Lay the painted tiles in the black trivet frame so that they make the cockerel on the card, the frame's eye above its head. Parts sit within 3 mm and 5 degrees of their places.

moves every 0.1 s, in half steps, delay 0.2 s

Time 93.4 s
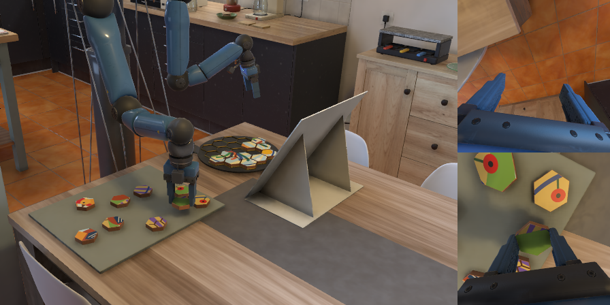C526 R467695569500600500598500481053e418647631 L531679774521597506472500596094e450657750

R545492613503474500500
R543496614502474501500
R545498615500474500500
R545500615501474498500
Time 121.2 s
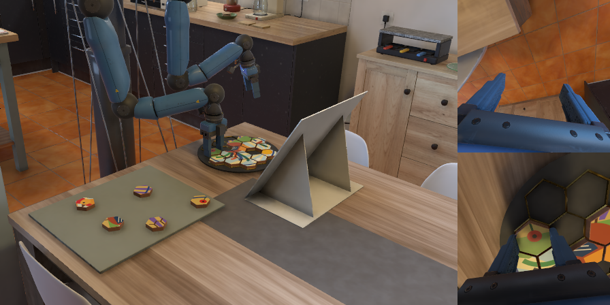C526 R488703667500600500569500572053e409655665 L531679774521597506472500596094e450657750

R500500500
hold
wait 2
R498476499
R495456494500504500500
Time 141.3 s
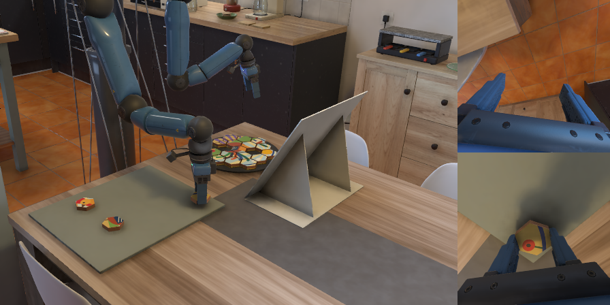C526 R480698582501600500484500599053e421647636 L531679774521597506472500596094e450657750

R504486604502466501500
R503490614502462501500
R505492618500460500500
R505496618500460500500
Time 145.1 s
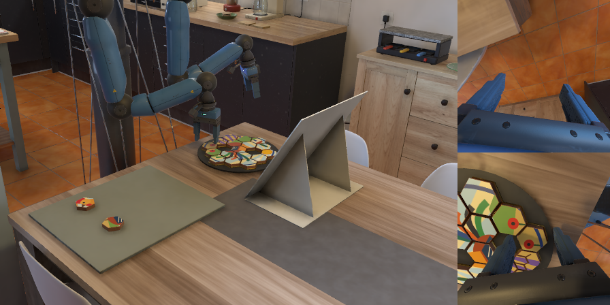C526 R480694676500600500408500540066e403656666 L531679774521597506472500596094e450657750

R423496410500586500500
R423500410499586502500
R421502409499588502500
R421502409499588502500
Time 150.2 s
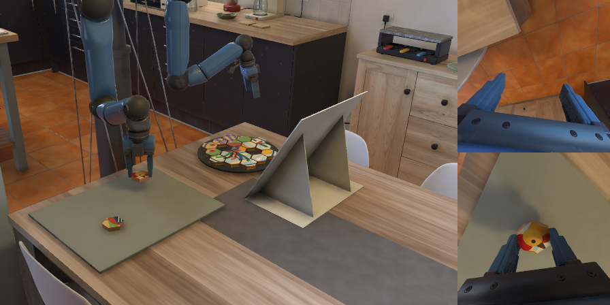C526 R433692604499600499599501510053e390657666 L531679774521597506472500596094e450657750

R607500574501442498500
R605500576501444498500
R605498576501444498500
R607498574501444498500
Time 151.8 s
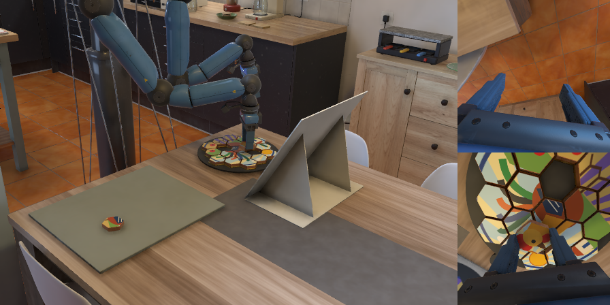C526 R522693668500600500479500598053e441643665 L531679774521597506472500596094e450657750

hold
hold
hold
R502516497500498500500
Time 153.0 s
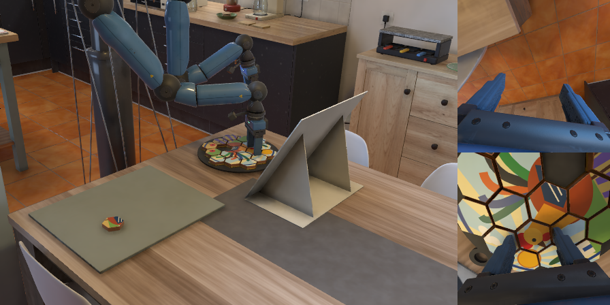C526 R527700670500600500472500596066e447638667 L531679774521597506472500596094e450657750

hold
R498478499
R493458492
R478460476
R459476455
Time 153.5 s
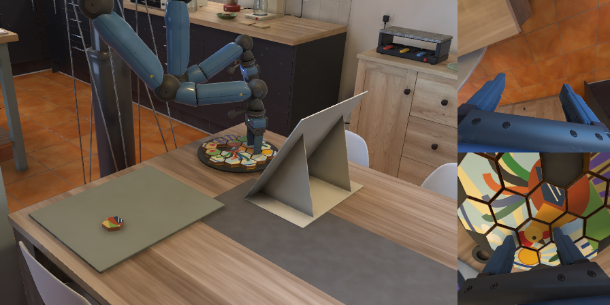C526 R527697670501600500472500596066e447639666 L531679774521597506472500596094e450657750

R438490432
R426498416
R420502408
R416502405
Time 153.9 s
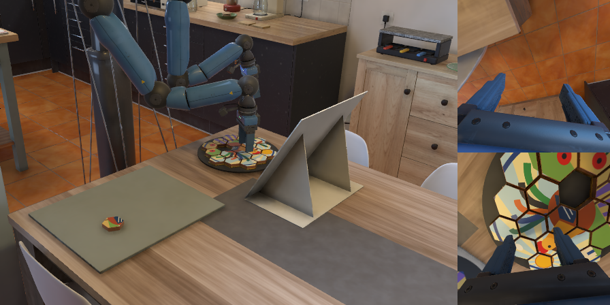C526 R516692659501600500472500596066e439644663 L531679774521597506472500596094e450657750

R415502404
R415500404
R416502405
R416502405
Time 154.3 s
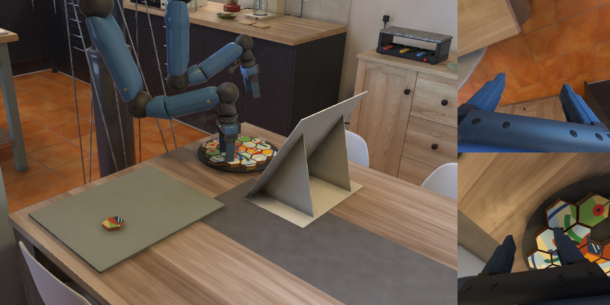C526 R498692638501600501472500596066e424651657 L531679774521597506472500596094e450657750

R415502404
R415502404
R415502404
R415500404
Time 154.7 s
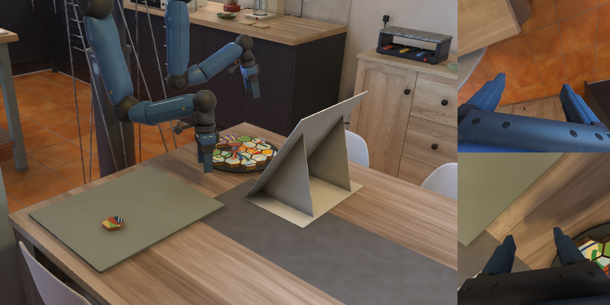C526 R480692617501600501472500596066e412654654 L531679774521597506472500596094e450657750

R415500404
R415502404
R416502403
R416500403
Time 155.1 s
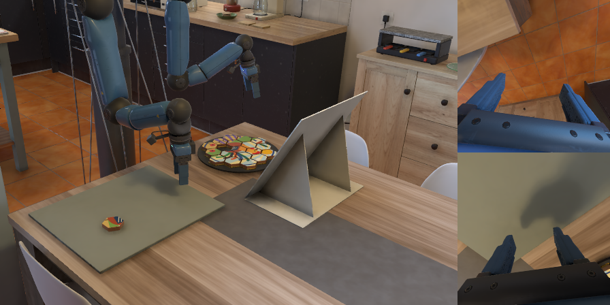C526 R461692597501600501472499596066e406655650 L531679774521597506472500596094e450657750

R416500403
R416502403
R415504404
R416504405499498502500
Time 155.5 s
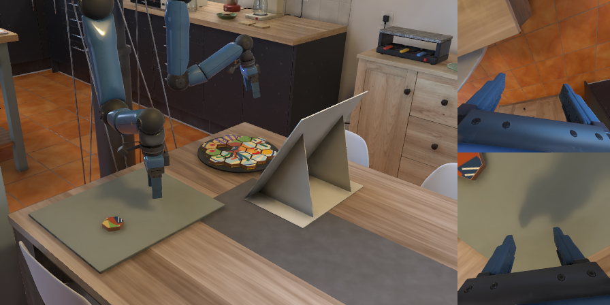C526 R443693576501600501472500596066e404654643 L531679774521597506472500596094e450657750

R421506409
R428510417
R445514437
R463516459
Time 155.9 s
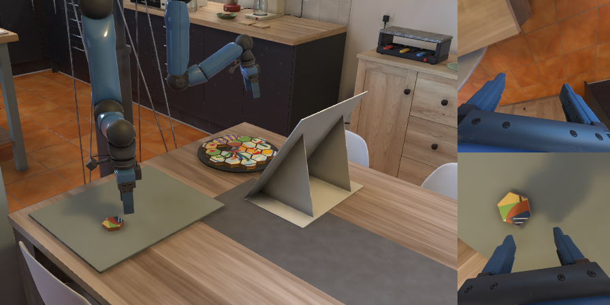C526 R425694556501600501471499596066e402651632 L531679774521597506472500596094e450657750

R481510478
hold
hold
hold
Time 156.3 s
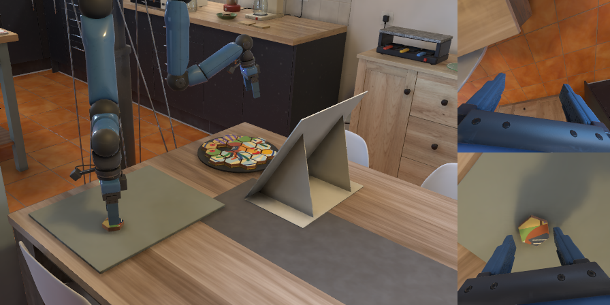C526 R418697548501600501471500596066e400648625 L531679774521597506472500596094e450657750

R500516500
R499530502
R500526503
R500514503
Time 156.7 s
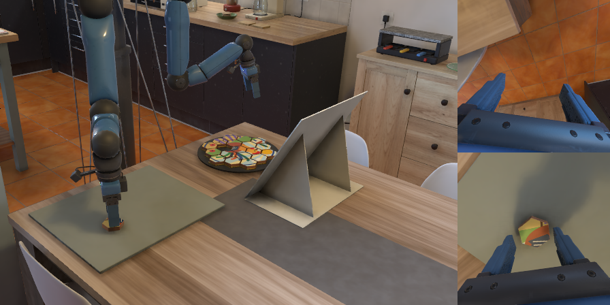C526 R418699548500600500471500596066e400648625 L531679774521597506472500596094e450657750

R500506500
hold
hold
R500500500500502500480
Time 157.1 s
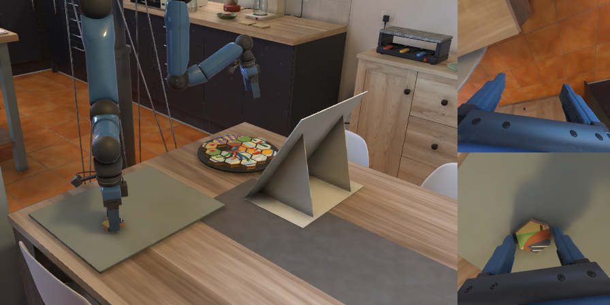C526 R418702548500600500471500596066e400648626 L531679774521597506472500596094e450657750

hold
hold
hold
hold
hold
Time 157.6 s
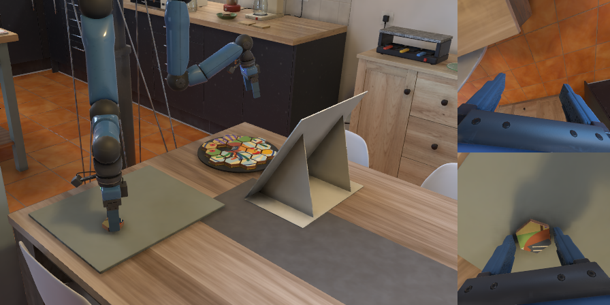C526 R418702548500600500472500596066e400648626 L531679774521597506472500596094e450657750

hold
hold
R500476503500500500490
R504456508
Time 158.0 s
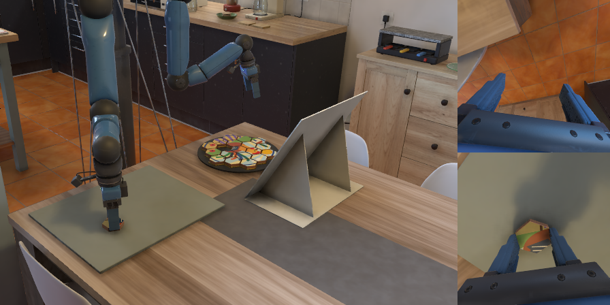C526 R418702548500600500472500596053e400648626 L531679774521597506472500596094e450657750

R518456529500506500500
R533468553500512500500
R549480578500518500500
R560488596500522500500
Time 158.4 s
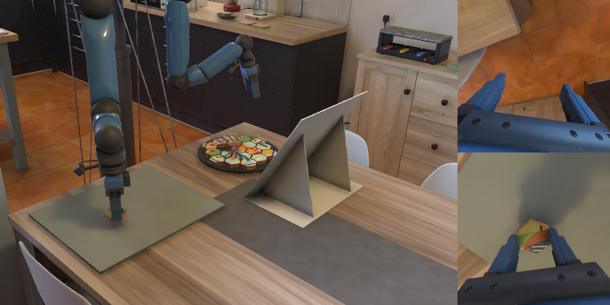C526 R421694553500600500475500597053e401649628 L531679774521597506472500596094e450657750

R565494606501524498500
R565498608503526500500
R567500610503526500500
R568500608501526498500
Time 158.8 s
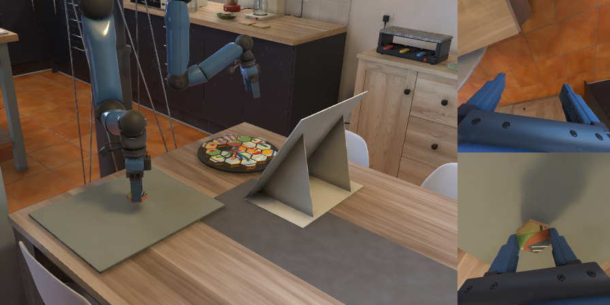C526 R434692574500600499491501600053e401654642 L531679774521597506472500596094e450657750

R567500610501526498500
R569500611501526498500
R570500609501526498500
R570500609503526500500
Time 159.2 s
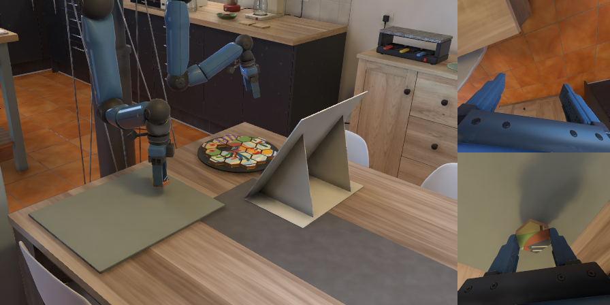C526 R449692598500600499511501599053e399656655 L531679774521597506472500596094e450657750

R567500610503526500500
R568500608501526498500
R570500609501526498500
R570500609501526498500
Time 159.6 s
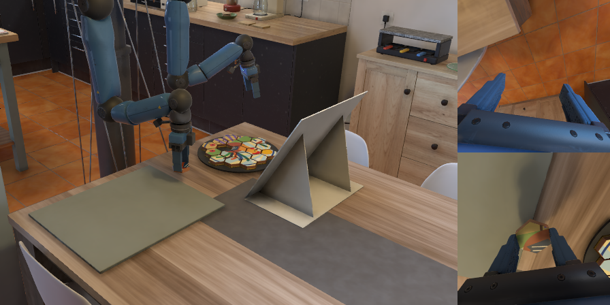C526 R464692622500600499531501595053e398657660 L531679774521597506472500596094e450657750

R570500609501526498500
R570500609504526498500
R571498610504526498500
R570500609501524498500
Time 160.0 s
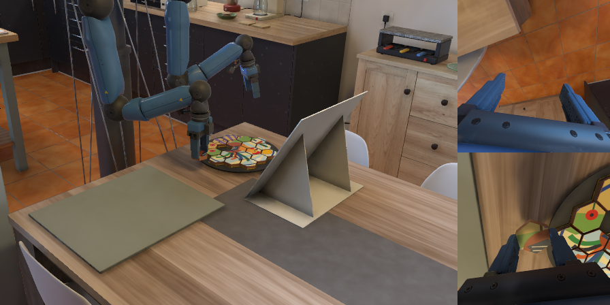C526 R478692646500600499549501587053e402656661 L531679774521597506472500596094e450657750

R565504606501524498500
R559508594503522500500
R546512571503516500500
R532514547501510498500
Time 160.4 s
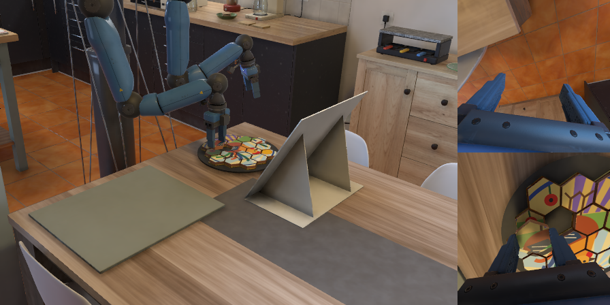C526 R493693669500600500564500577053e414654665 L531679774521597506472500596094e450657750

R517508523501506498500
R505502506
hold
hold
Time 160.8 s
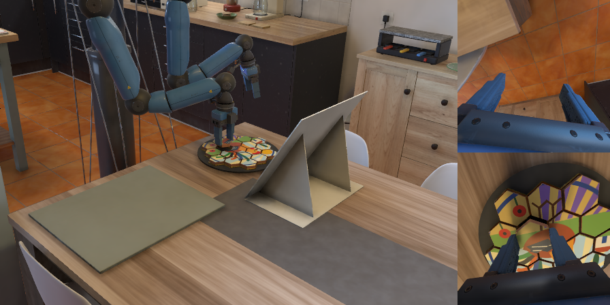C526 R498695678500600500569500572053e420652668 L531679774521597506472500596094e450657750

R501514498
R501528498
R498526499500502500500
R498514499500502500513
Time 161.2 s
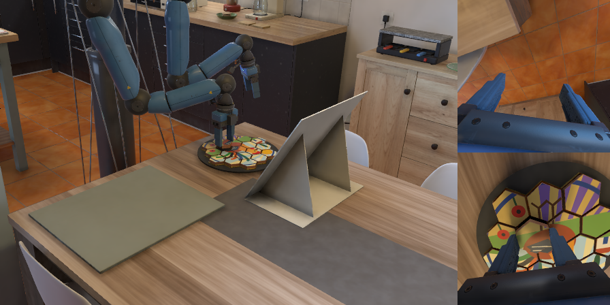C526 R498697678500600500569500572053e420652668 L531679774521597506472500596094e450657750

R500506500
hold
hold
hold
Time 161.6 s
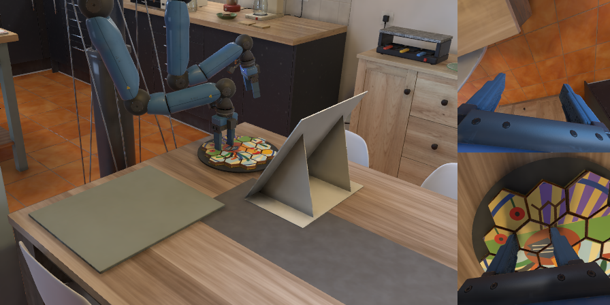C526 R499700677500600500570500571064e420653667 L531679774521597506472500596094e450657750

hold
R500478497
R497458490
R494460468
R491474440500500500528
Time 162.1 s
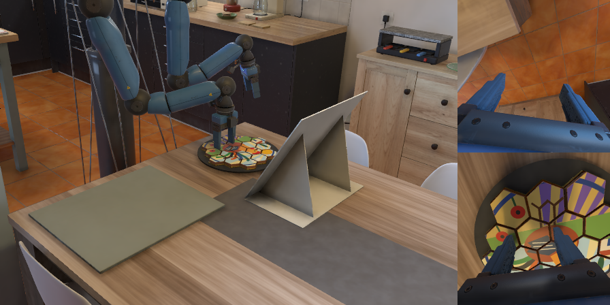C526 R499697677500600500570499572066e420652667 L531679774521597506472500596094e450657750

R485482411
R483484388
R481484377
R479484376
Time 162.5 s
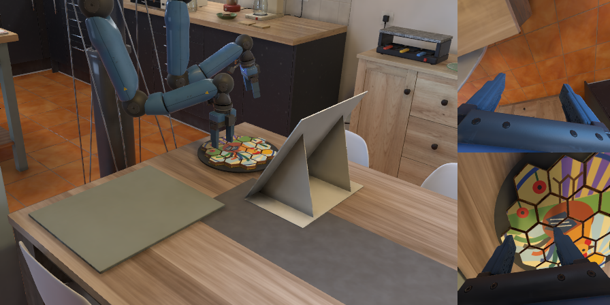C526 R496691662501600501570499572066e419653664 L531679774521597506472500596094e450657750

R481484374
R481486374
R483488381
R483492394
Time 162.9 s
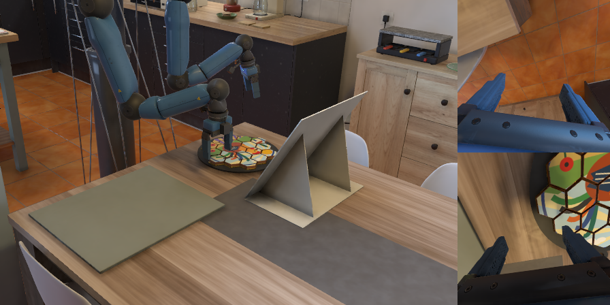C526 R492688634501600501570499572094e418653657 L531679774521597506472500596094e450657750

R488496417497500500500
R493500447
R497498475
R499498492
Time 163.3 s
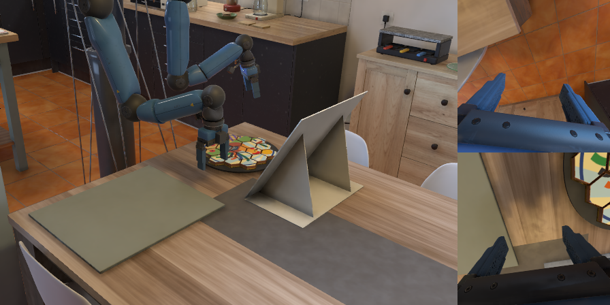C526 R489687614501600501570499572094e420651649 L531679774521597506472500596094e450657750

hold
hold
hold
hold
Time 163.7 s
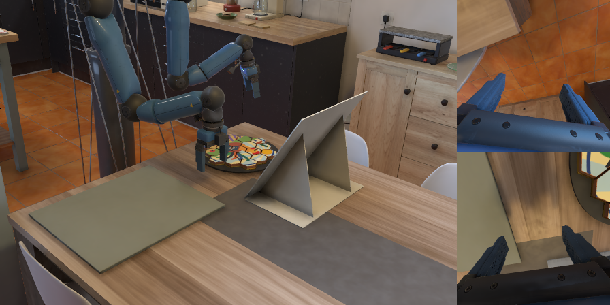C526 R488687612500600500570500572094e421651648 L531679774521597506472500596094e450657750

hold
hold
hold
hold
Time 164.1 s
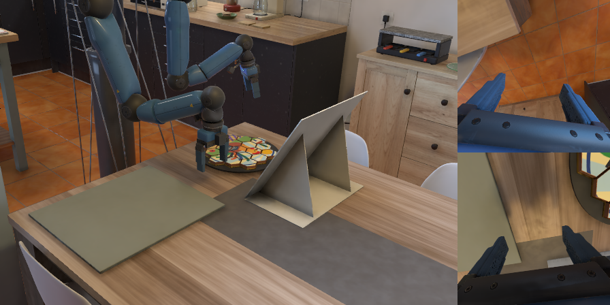C526 R488687612500600500570500572094e421651648 L531679774521597506472500596094e450657750

hold
hold
hold
hold
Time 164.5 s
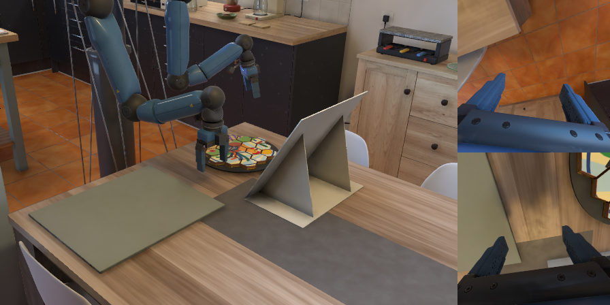C526 R488687612500600500570500572094e421651648 L531679774521597506472500596094e450657750

done
